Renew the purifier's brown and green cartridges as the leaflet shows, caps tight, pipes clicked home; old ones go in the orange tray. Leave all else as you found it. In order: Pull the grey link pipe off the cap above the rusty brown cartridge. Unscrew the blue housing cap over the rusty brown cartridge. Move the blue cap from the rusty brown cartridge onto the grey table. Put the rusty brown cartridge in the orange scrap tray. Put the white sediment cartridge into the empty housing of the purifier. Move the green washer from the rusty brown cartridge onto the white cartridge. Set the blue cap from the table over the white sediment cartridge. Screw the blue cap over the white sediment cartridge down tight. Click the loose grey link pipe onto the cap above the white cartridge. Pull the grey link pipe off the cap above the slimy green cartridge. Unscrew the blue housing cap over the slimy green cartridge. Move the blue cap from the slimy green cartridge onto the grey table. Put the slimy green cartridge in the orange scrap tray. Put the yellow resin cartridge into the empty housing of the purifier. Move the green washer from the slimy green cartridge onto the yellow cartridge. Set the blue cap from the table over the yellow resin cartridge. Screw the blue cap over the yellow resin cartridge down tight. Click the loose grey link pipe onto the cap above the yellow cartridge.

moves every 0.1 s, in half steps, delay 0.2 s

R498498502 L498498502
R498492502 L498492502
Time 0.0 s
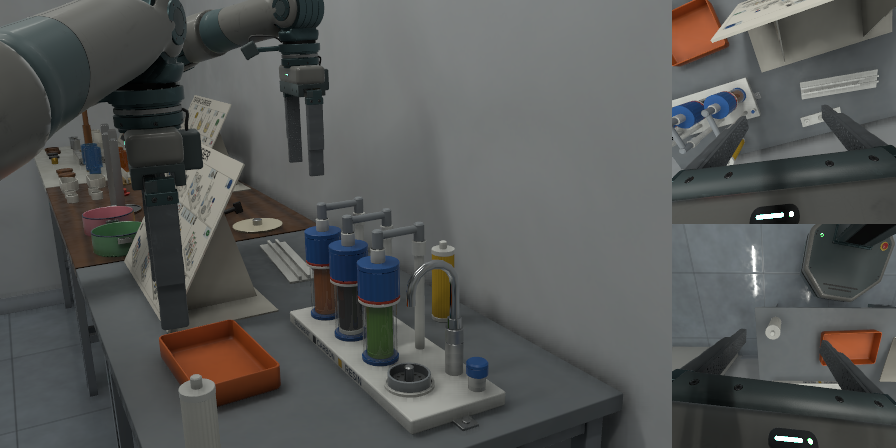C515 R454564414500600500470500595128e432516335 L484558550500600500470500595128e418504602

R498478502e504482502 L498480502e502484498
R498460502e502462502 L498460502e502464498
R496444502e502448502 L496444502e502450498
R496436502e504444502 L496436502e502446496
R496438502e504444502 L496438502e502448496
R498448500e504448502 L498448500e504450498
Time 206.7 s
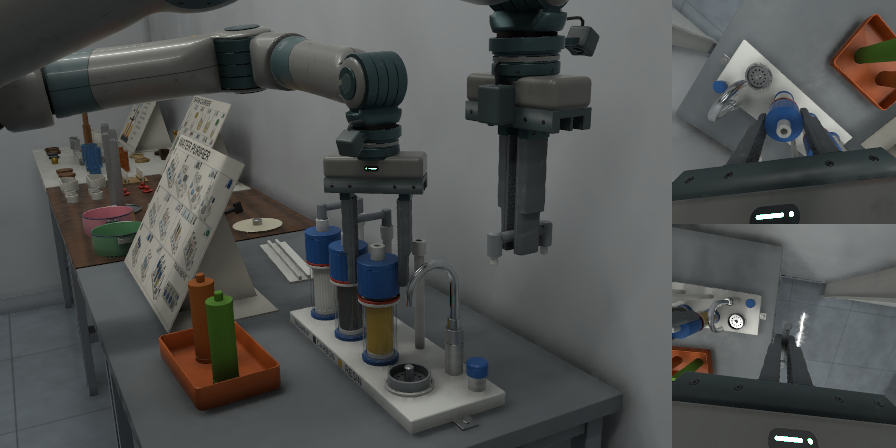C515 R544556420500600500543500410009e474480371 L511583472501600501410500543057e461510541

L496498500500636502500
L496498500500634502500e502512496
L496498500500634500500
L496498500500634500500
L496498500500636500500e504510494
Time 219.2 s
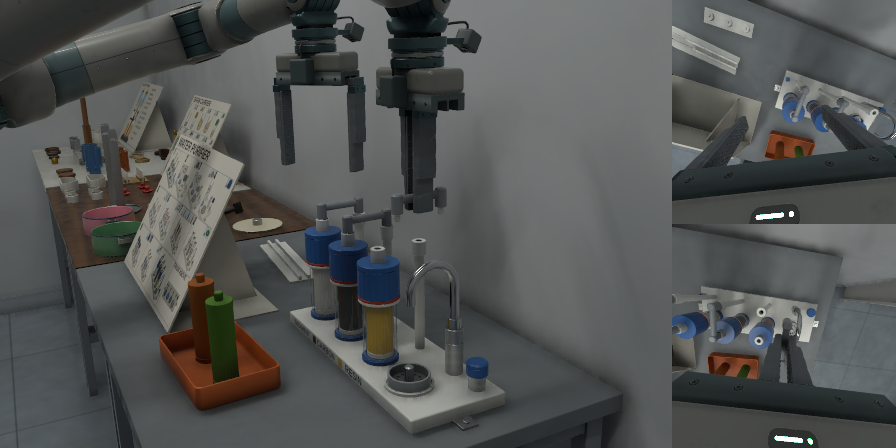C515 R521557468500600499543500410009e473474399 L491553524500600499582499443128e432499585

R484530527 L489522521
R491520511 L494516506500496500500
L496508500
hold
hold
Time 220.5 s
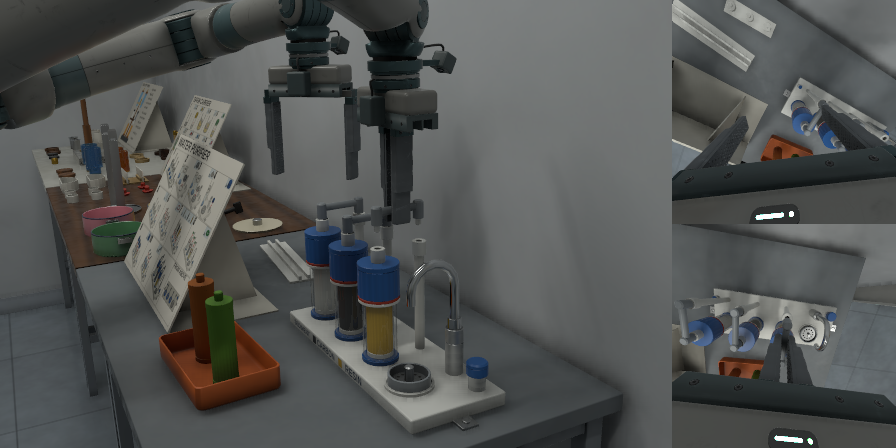C515 R518563475500600500543500410009e474477404 L489557529500600499588500453128e429501589

hold
R498500496
R498506496
R498516496
R498524498
R498528498
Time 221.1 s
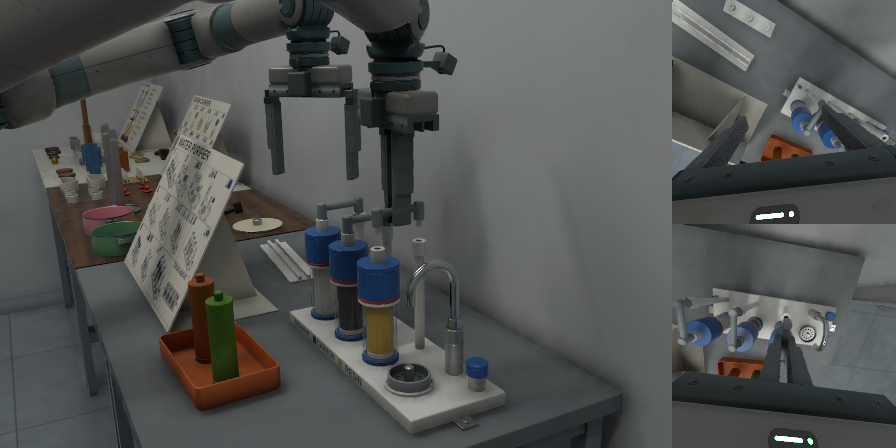C515 R518564475500600500543500410009e474478404 L489557529500600499588500453128e429501589

R498526498
R498522498500500498500
R498520498
R498520498
R498522496
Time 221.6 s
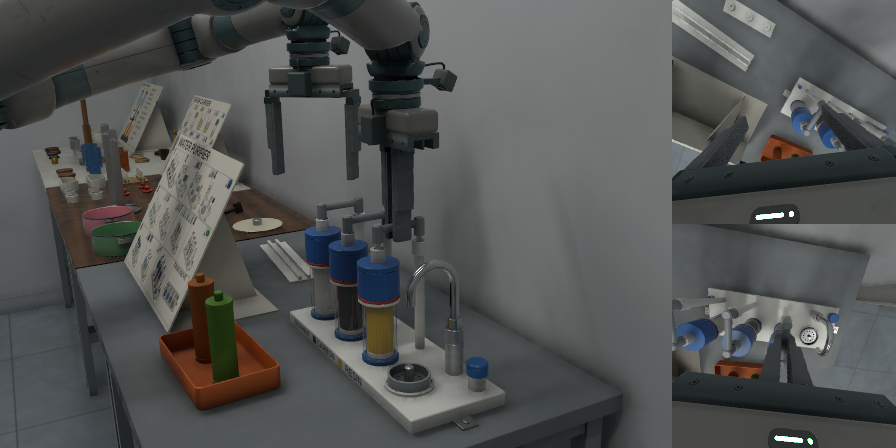C515 R518569475500600500543500410009e475480404 L489557529500600499588500453128e429501589

R500518496
hold
hold
R498516496
hold
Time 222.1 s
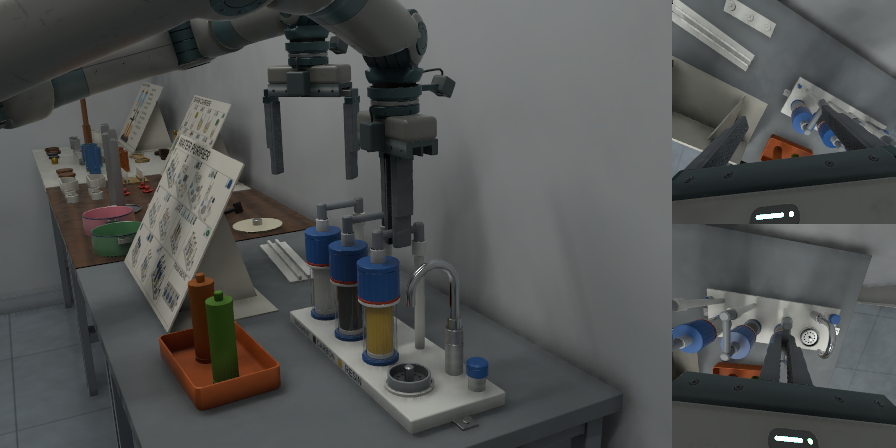C515 R518571475501600500543500410009e475481404 L489557529500600499588500453128e429501589

hold
R498510496
R498504496
R498498496
R498494496
hold
R498492496
hold
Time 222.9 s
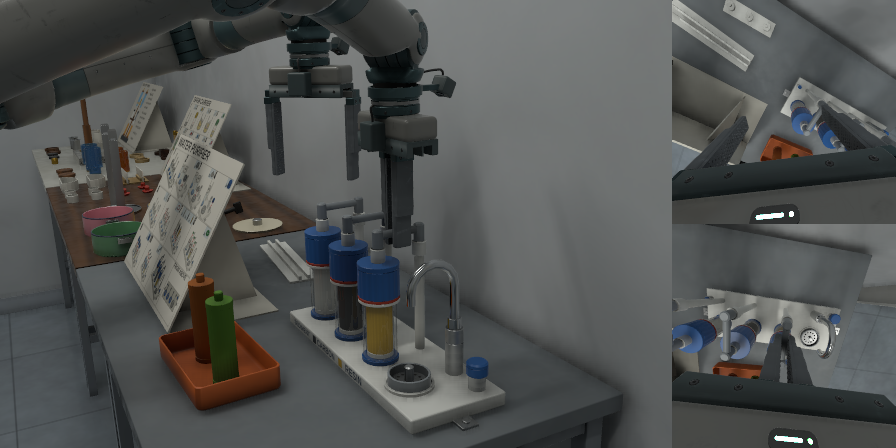C515 R518571475500600500543500410009e475481404 L489557529500600499588500453128e429501589

hold
R498498498
hold
hold
hold
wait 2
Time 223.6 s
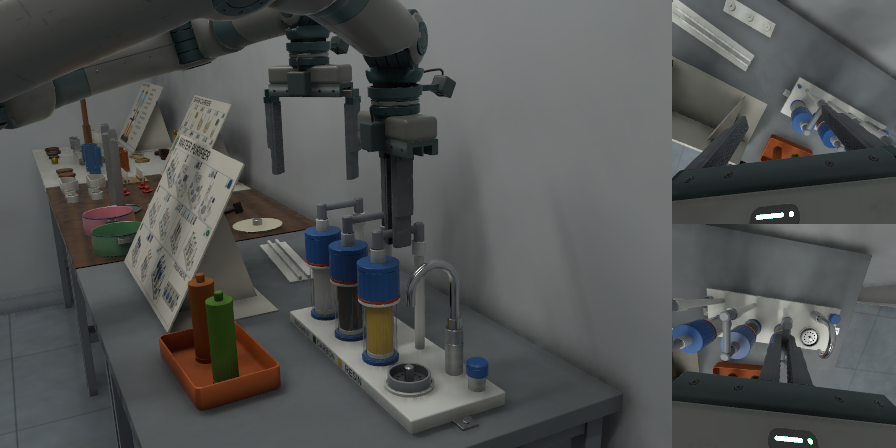C515 R518571475500600500543500410009e475481404 L489557529500600499588500453128e429501589

hold
hold
R498498498500500500522
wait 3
R498496496
R498484496
R498470494
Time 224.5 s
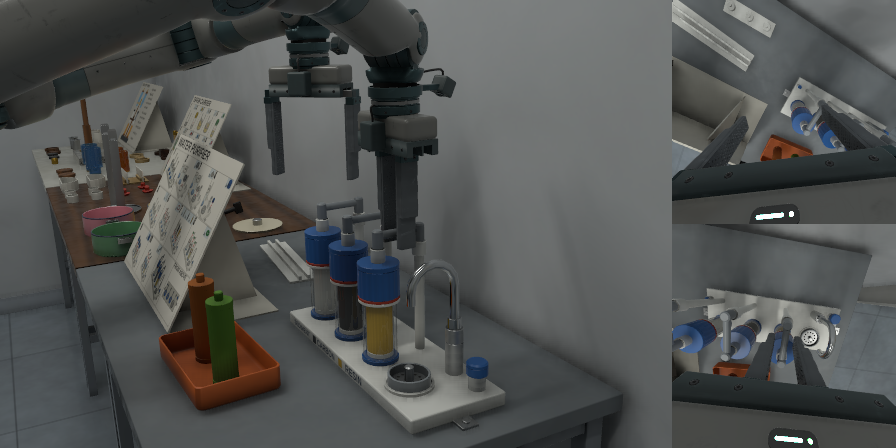C515 R518571475500600500543500410031e475481404 L489557529500600499588500453128e429501589

R498448496
R500432494500500500510
R501416486
R504412468500500500533
R508414437
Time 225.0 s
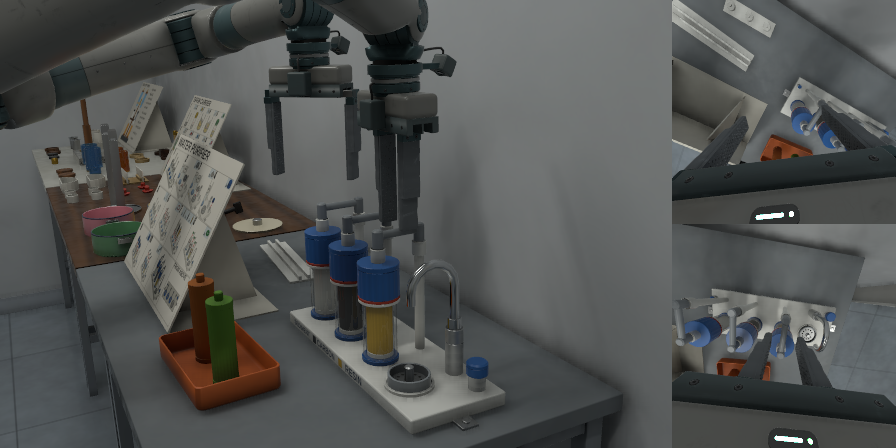C515 R518560474500600500543500410041e473476403 L489557529500600499588500453128e429501589

R510420411500500500532
R515432393
R515448389500500502525e489478421
R514472399
R511496419 L498498498
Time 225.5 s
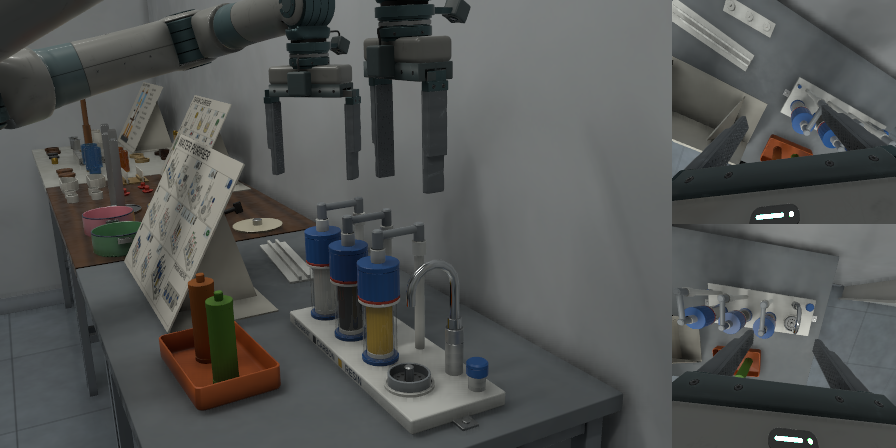C515 R521545457501600500543500410128e470468388 L489557529500600499588500453128e429501589

R507514447
R504520470
R499516486
hold
hold
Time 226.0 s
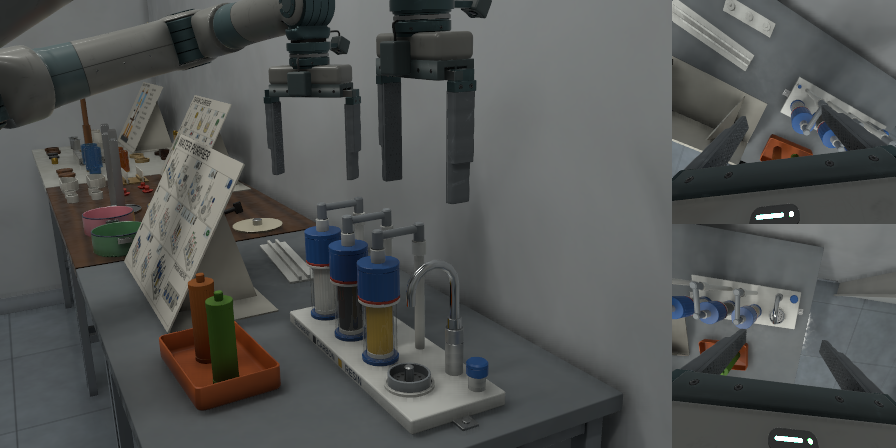C515 R523547446500600500543500410128e470469380 L489557529500600499588500453128e429501589

hold
hold
hold
hold
hold
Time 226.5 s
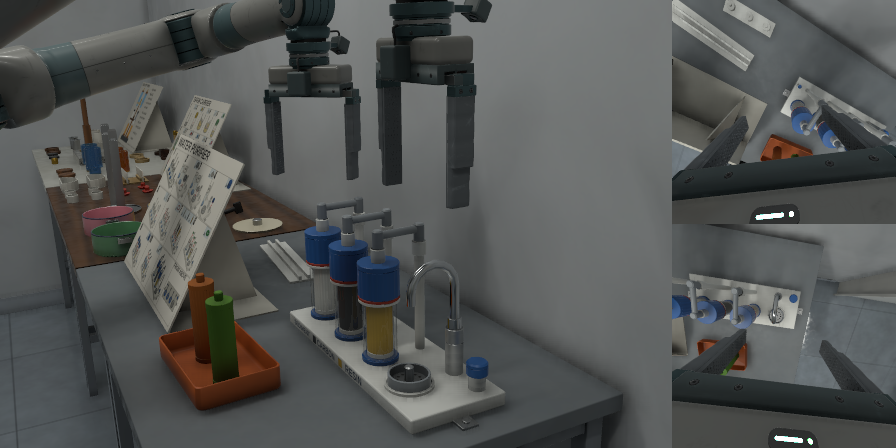C515 R523547446500600500543500410128e470469379 L489557529500600499588500453128e429501589

hold
hold
hold
hold
hold
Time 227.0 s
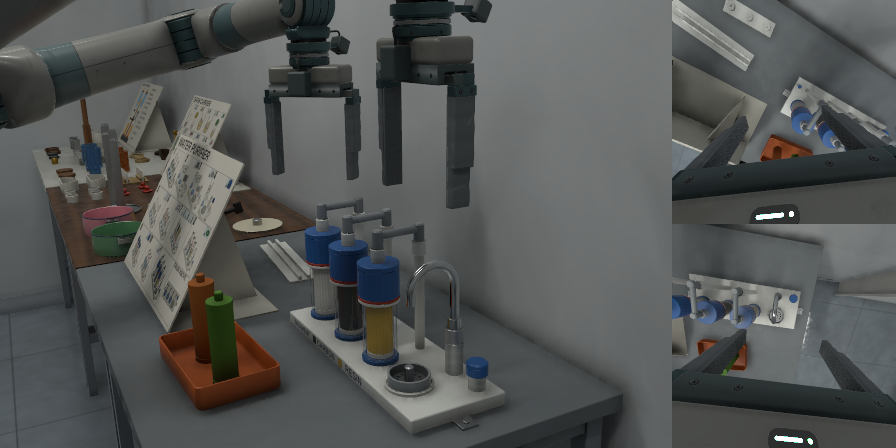C515 R523547446500600500543500410128e470469379 L489557529500600499588500453128e429501589

done
